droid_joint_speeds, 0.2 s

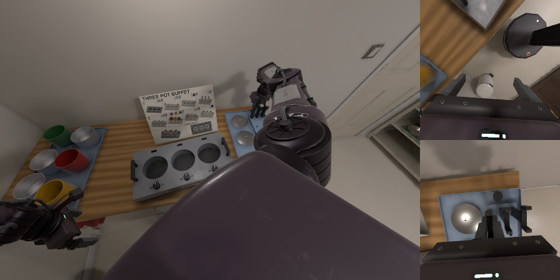R joints 57 71 -95 22 -50 27 96, 340 -796 124, 16 -14 -98, -65 -76 0, 11. L joints 110 42 -128 112 -62 5 -113, 436 192 215, 0 -1 -100, -100 -1 0, 110. Torso joints 921. Base. Head -49 55. Camera 103 -58 761, 37 -43 -82, -76 -65 0

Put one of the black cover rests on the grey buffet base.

[0.28, 0.33, 0.16, 0.45, -0.30, -0.35, -0.15, 1.00, 0.00, 0.00, 0.00, -0.01, 0.00, 0.00, 0.00, 0.00, 0.000, 0.000, 0.000, 0.00, 0.00, 0.00]
